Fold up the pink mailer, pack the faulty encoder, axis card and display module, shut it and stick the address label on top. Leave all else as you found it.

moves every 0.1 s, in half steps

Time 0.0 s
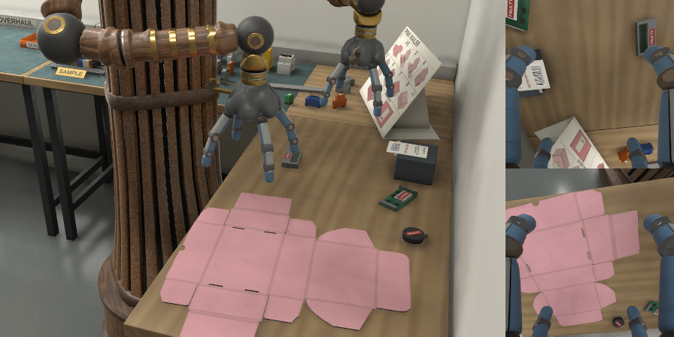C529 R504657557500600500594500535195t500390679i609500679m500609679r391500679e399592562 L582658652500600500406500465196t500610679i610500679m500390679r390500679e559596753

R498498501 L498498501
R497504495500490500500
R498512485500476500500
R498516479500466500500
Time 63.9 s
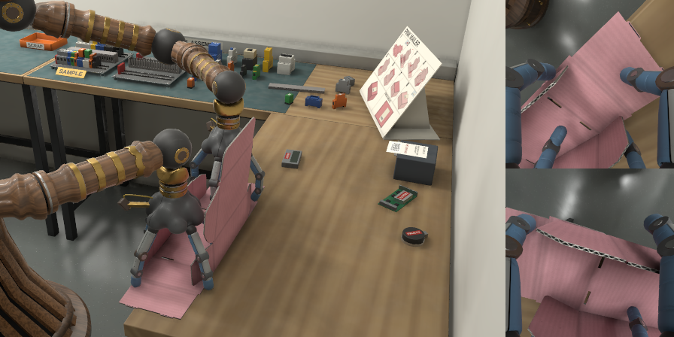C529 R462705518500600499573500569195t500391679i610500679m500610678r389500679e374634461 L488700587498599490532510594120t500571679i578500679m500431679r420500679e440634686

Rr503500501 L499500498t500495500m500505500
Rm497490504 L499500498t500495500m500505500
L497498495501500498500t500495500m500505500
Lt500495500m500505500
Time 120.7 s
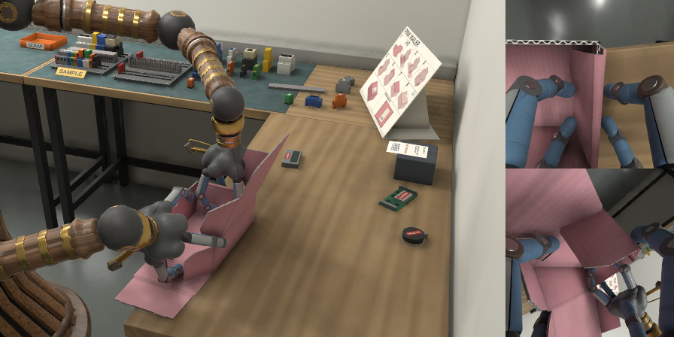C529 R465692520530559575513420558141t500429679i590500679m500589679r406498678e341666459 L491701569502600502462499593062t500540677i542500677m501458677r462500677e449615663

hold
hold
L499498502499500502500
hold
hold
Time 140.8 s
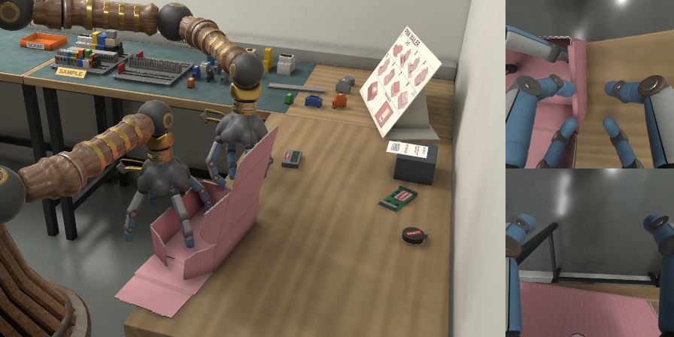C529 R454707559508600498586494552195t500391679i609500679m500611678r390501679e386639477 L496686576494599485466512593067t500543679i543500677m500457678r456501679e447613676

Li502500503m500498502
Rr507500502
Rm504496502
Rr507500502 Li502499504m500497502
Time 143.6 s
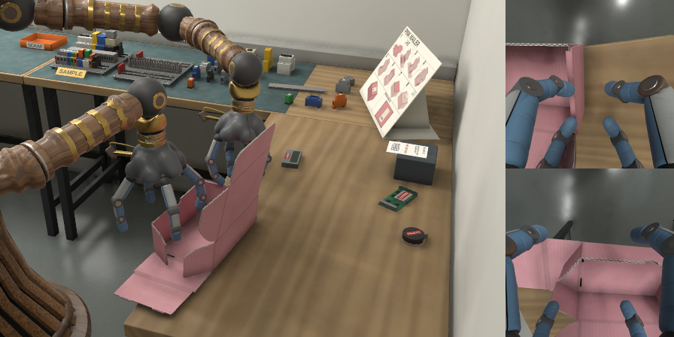C529 R454683528507600497591495542160t500409679i588500679m500589679r410500679e375626459 L495686578494599485465512593067t500543679i543499679m500457679r456501679e446614679

R508496455499512498500t500503500i495500500m500495500r505500500 Li508509503
R506496456499510498500t500504500i495500500m500495500r505500500
R505498454499510498500t500503500i495500500m500495500r505500500 Li509509503m502501500
R501498451499510498500t500504500i495500500m500495500r505500500
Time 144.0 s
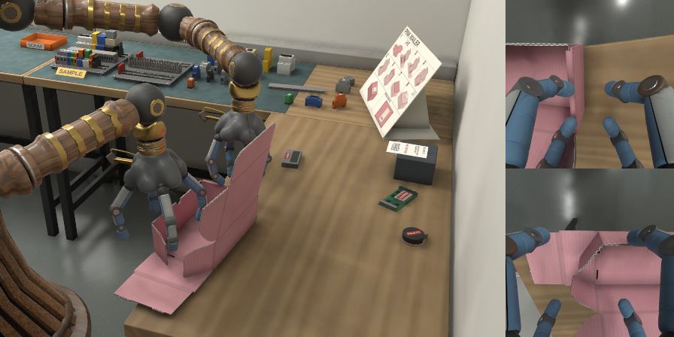C529 R455682518508600496594494535150t500413679i582500679m500583679r415500679e371625455 L495686578494599485465512593067t500543679i543499679m500457679r456501679e446614679

R497502449t500509500i495500500m500495500r505500500
R492504448t500505500i495500500m500495500r505500500e472500480 Li509510504
R490508447499500498500t500508500i495500500m500495500r505500500e469496477
R488508447t500502500i495500500m500495500r505500500 Li510510504
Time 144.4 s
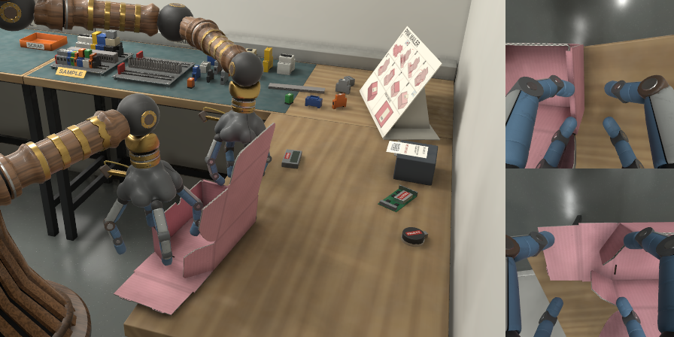C529 R454684506510599495594492533137t500422679i577500678m500578679r421500679e364625450 L495686578494599485465512593067t500543679i543499678m500457679r456501679e446614679

R486508444t500507500i495500500m500495500r505500500
R486508444499500498500t500502500i496500500m500495500r505500500
R486510446t500507500i495500500m500495500r505500500 Li510511504m502500500
R485510448t500504500i495500500m500495500r505500500 Li511511504
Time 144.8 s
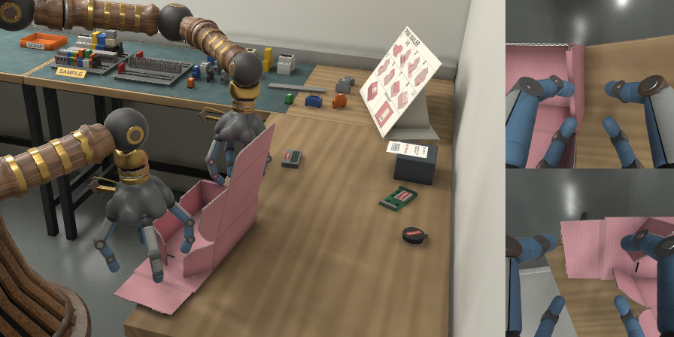C529 R451686493511599495594491534125t500427679i572500678m500572679r427500679e355627445 L495686578493599485465512593067t500543679i543499678m500457679r456501679e446614679

R491518464498500499500t500504500i495500500m500495500r505500500
R500528485t500505500i495500500m500495500r505500500e496510501
R506536500t500505500i495500500m500495500r505500500e505510505
R509536507t500505500i495500500m500495500r505500500 Li512511504
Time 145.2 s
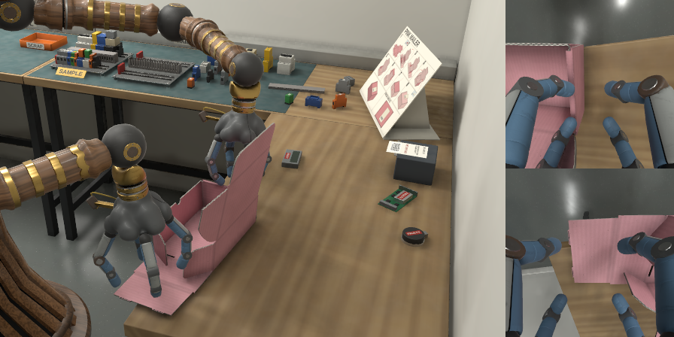C529 R451692490511599495594492534114t500433679i566500679m500567679r432500679e352629444 L495686578493599485465512593067t500543679i543499678m500457679r456501679e446614678

R511530513t500505500i495500500m500495500r505500500 Li512512504
R513522520t500505500i495500500m500495500r505500500
R515514527t500505500i495500500m500495500r505500500 Lm502500501
R516506531t500505500i495500500m500495500r505500500
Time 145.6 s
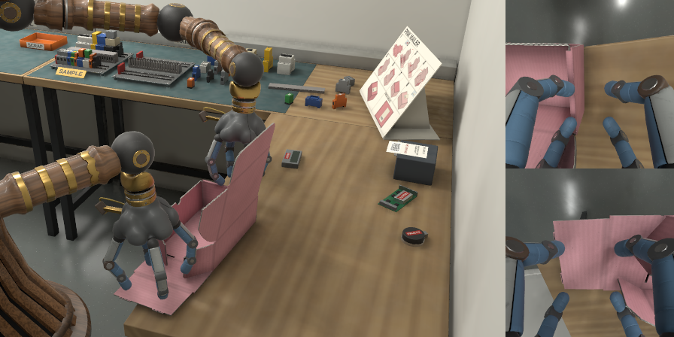C529 R455697494511599495594492534103t500439679i561500679m500561679r438500679e355632447 L495686578493599485465512593067t500543679i543499679m500457679r456501679e446614678

R518500532t500505500i495500500m500495500r505500500 Li513512504
R518500534t500505500i495500500m500495500r505500500
R518498534t500505500i495500500m500495500r505500500 Lm502499501
R518496534t500505500i495500500m500495500r505500500e530496519 Li513512504
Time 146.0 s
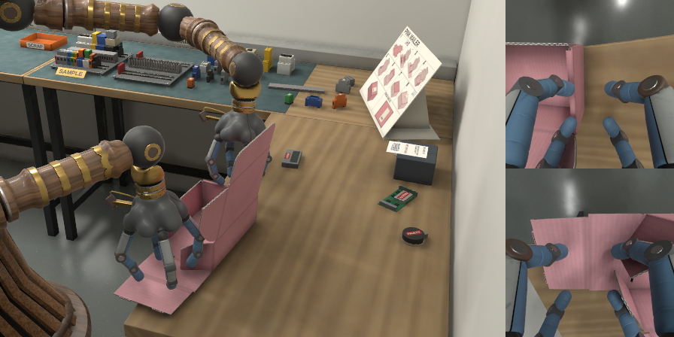C529 R459697501511599494594492534091t500445679i555500679m499555679r443500679e361633450 L495686578493599485465512593067t500543679i543500679m500457679r456501679e446614679

R517496536t500504500r505500500e530494519
R516496538t500504499i495500499m501494499r506500499e531496521 Li513512504
R517496536t500499500i502500500m501501500r501500500 Lm501498501
R516496533m502504500 Li514512504
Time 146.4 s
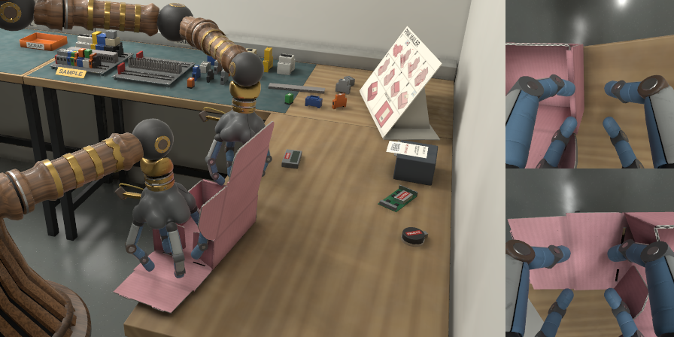C529 R462696508511599495594491534082t500448678i550499678m499549678r448500679e367631454 L495686578493599485465512593067t500543679i543500678m500457679r456501679e446613679

R511498528t500495501i508502501m502509501r496500501
R507500519t500499500i506502501m502508501r499500500
R504500514t500495500i511502501m501512501r494500500 Lm501497501
R501500511t500499500i506501501m501507501r499500500
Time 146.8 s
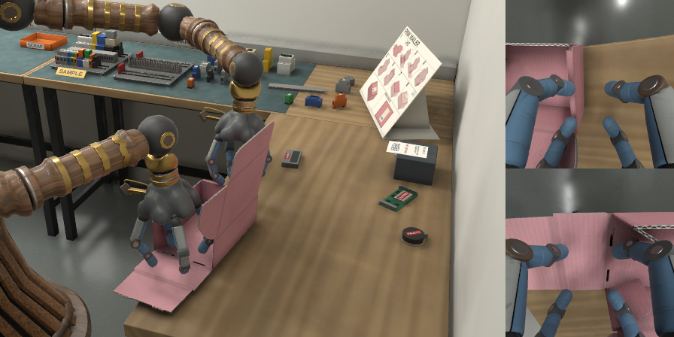C529 R464696512511599495594491534094t500443679i558501679m500557679r444500679e370632457 L495686578493599485465512593067t500543679i543500678m500457679r456501679e446613679

R502500509t500494500i511500500m501512500r493500500 Li515511504
R502498507t500499500i506500500m500507500r498500500
R502498507t500493500i511500499m500512499r493500500 Lm501496501
Rt500498500i505499499m500507499r498500500
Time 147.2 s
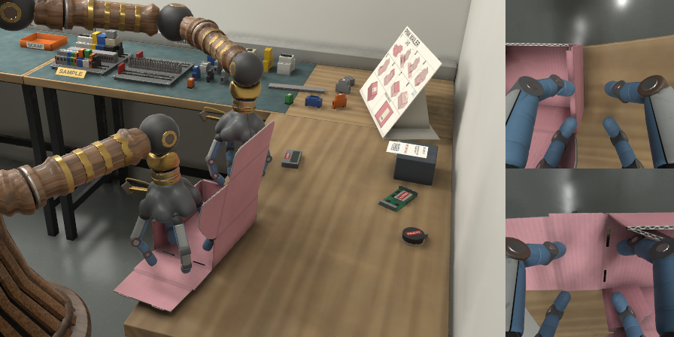C529 R464696513511599495594491534107t500439679i566501679m501566679r439500679e371632457 L495686578493599485465512593067t500543679i543500678m500457678r456501679e446613679

R500500506t500493500i510499499m499511499r493500500 Lm501496502
Rt500497500i505499499m499506500r497500500 Li516511504
R501500504t500493500i509499499m499510500r492500500
R501498504t500497500i504499500m499506500r497500500
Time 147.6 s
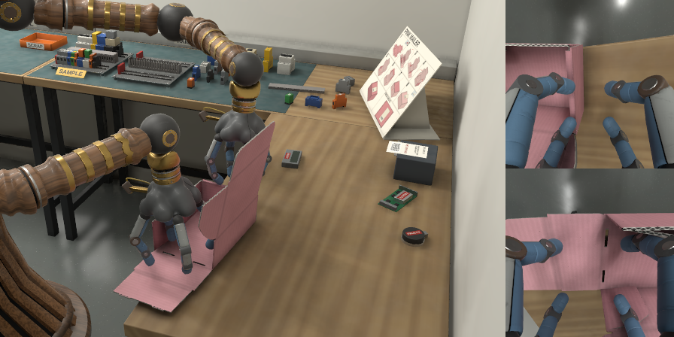C529 R464696513511599494594491534119t500433679i573500678m501572679r434500679e371632458 L495686578493599485465512593068t500543679i545503679m501456679r456501679e446613679

R501498504t500493500i508499500m499510499r493500500 Li514508504
Rt500497500i504500500m498507500r497500500
R501500502t500493500i508500500m498511499r493500500 Li513507505
R501500504
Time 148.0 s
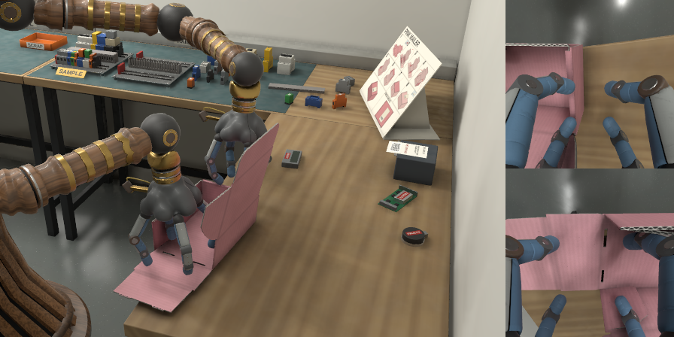C529 R464696514511599495594491534128t500427679i577500679m500575679r428500679e371632458 L495686578493599485465512593068t500543679i545502679m500456679r456501679e446613679

Rm498510499 Li513506505m500497502
Rr497500500 Li513506504
Rt500497500i506499500m498511500r496500500 Li513505504m500497501
R501500504m498511500
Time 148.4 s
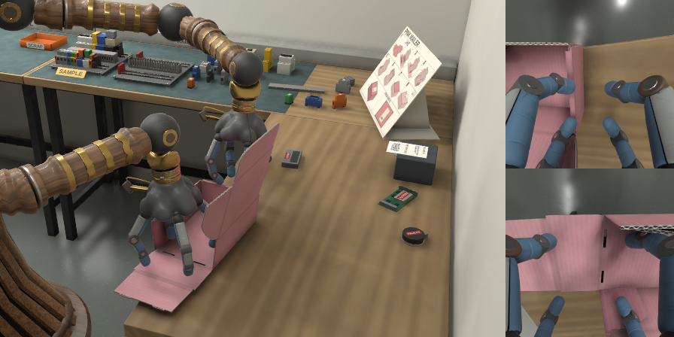C529 R464696514511599495594491534135t500423679i580500679m500578679r424500679e371632458 L495686578493599485465512593068t500543679i545502679m500456679r456501679e446613679

Li512504504
Rt500498500m498510499r498500500
Rt500497500i506499499m498512498r497500500 Li512503504
hold
R503500505m498512498 Li512502504
Rm498512498 Lm501497501
Ri507498499
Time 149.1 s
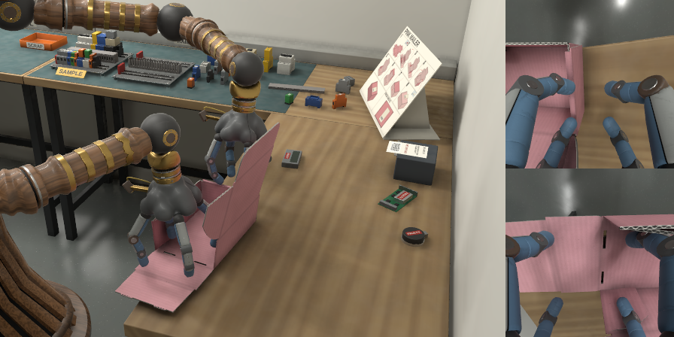C529 R465696514511599495594491534141t500419679i580501679m500580679r420500679e371632458 L495686579493599485466511593068t500543679i544502679m499456679r456501679e446613679

R501500504m498512498 Li512501504
Rt500502500i504498499m498508499r501500500 Lm502497502
Ri499499500m499500500r502500500
Rt500507500i491499500m499491500r510500500 Li511500505
R499502504t500513500i482500499m500481499r519500499
R498502499t500519499i473500497m500472497r528500497
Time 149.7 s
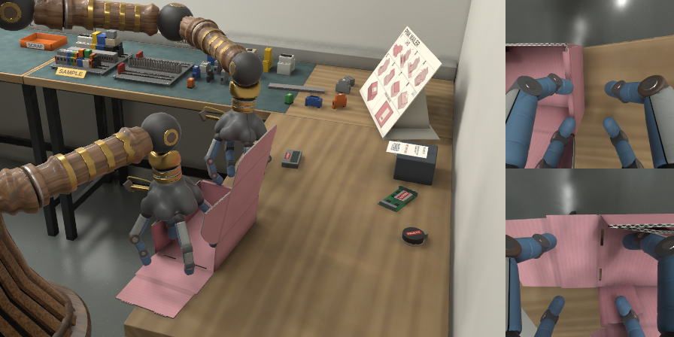C529 R465696515511599495594491534132t500424679i576500679m500576679r425500679e372632458 L495686578493599485466512593070t500543679i546500680m501454679r456501679e446613679

R499502498500498500500t500519498i475500496m500474496r525500496 Li509502504
R499502498t500499500i505500500m500505500r495500500 Li508502503m500500501
R499502498t500491501i518499502m500519502r484500502 Li508503503m500501500
R499502498t500498501i513499503m500514503r492500502 Li507503503
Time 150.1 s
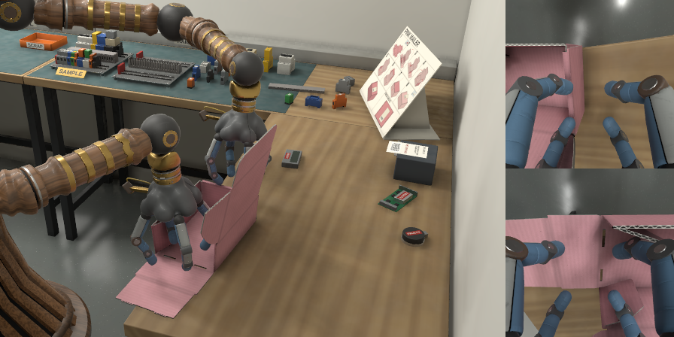C529 R464697514511599495593491535106t500435679i562500678m500561678r438500678e371632458 L495686579493599485466512593070t500543679i546499680m501454680r456501679e446613679

R498502499t500500501i510499501m499512501r496500501
R498502499t500501500m499505500r501500500 Li507502503m500502500
R499502498t500499500i500499500m499501500 Li506502503m499502500
R499502498498498499500t500502500i501500500m500501500r501500500
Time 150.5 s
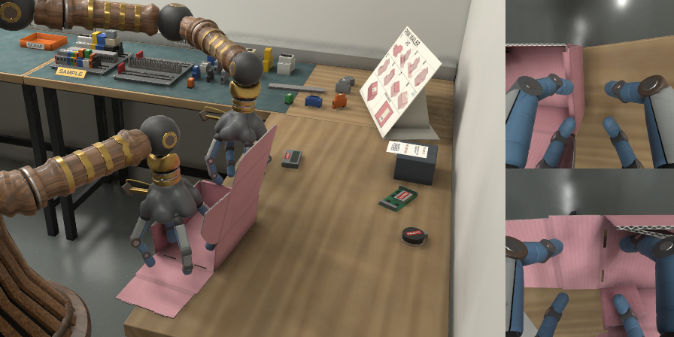C529 R464697514511599495593491535115t500435679i570500679m500570679r436500679e371633458 L495686578493599485466512593070t500543679i546500680m501454679r456501679e446613679

R499502498t500503500i496500500m500496500r502500500 Li505502502
R499502498500500500500t500504500i495500500m500495500r503500500 Lm499503500
R499502498t500504500r504500500
R497502495t500504500i494500500m500495500r505500500 Li505502502m500503500
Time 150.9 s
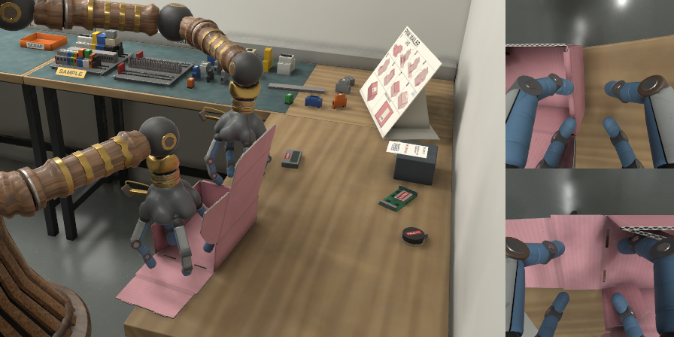C529 R464698513511599495593491535107t500439679i565500679m500565679r438500679e370633458 L495686578493599485466512593069t500543679i545500679m500455679r456501679e446614679

R496500493t500504500i495500500m500495500r505500500
R493500488t500504500i495500500m500495500r505500500e494494492 Li504502503m500503500
R490498483t500504500i494499500m499495500r504500500 Li504501503m500503500
R487496478i494499500m499494500r503500500
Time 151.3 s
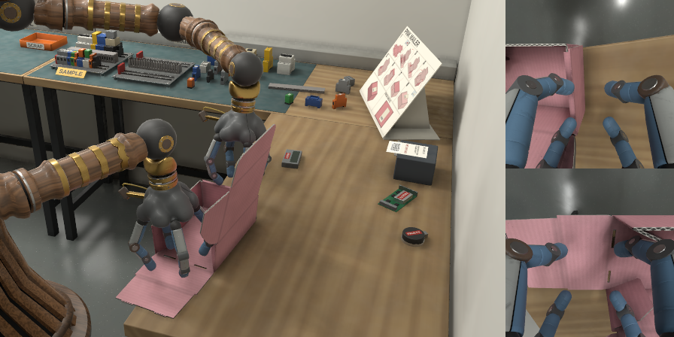C529 R463698510511599495593491535096t500444679i559501679m501559679r443500679e368632456 L495686578493599485466512593069t500543679i545501679m499455679r456501679e446614679

R478494467499500498500t500504499i495499499m499495499r504500499 Li504501503
R467490455497500495500t500501500m500497500r501500500 Lm501504500
R457478461490496491500
R452468478478492488500e467474470 Li503500503
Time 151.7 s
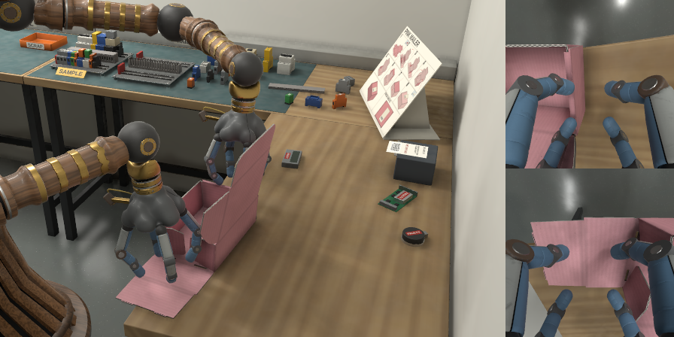C529 R456695502516598492592488537090t500446679i554500678m500555679r445500679e359632449 L495686578493599485466512593068t500543679i545501679m499456679r456501679e446614679

R448462494471490486500e478464475
R446458500471490486500e481464478
R462470502480492490500
R485488502
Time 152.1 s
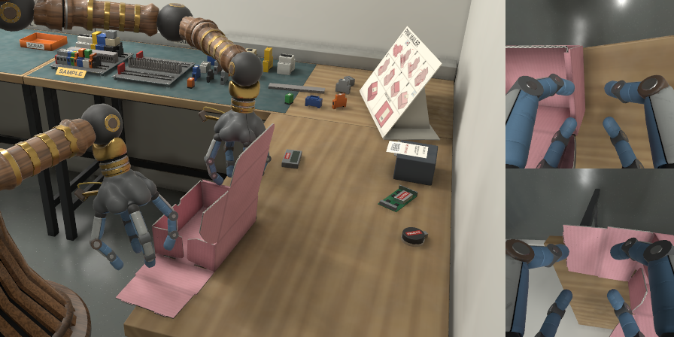C529 R446687500528593475588486545090t500445679i554500678m500555679r445500679e354625444 L495686578493599485466512593068t500543679i544500679m499456679r456501679e446614679

hold
Li503500502m502504499
hold
hold
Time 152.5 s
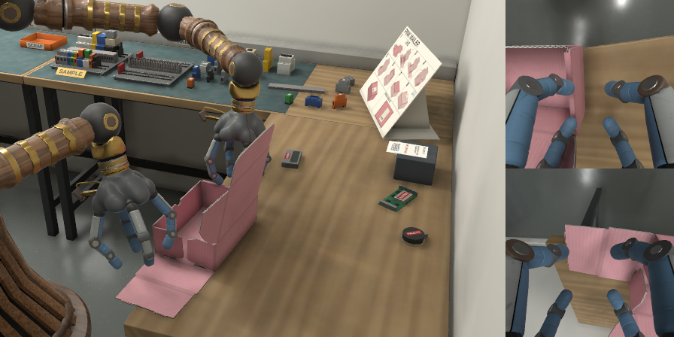C529 R446687500527593474588487546090t500446679i554500678m500555679r445500679e354625444 L495686578493599485466512593067t500543679i545501679m500457679r456501679e446614679

Li503499503m502503500
Lm502502500
R501500502498500499500
Li502500503m501501501
Li502500503
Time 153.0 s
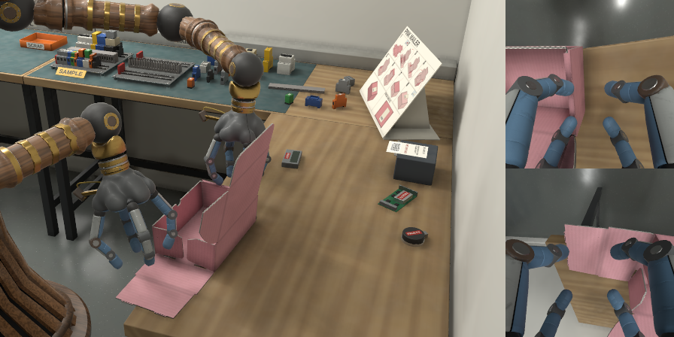C529 R446687500527593474588487546090t500446679i554500678m500555679r445500679e355624444 L495686578493599486466511593066t500543679i545500679m501458678r456501679e446614678

hold
R509492498501502498500 Lm500499501
R536472498504504493500
R559454496506506487500
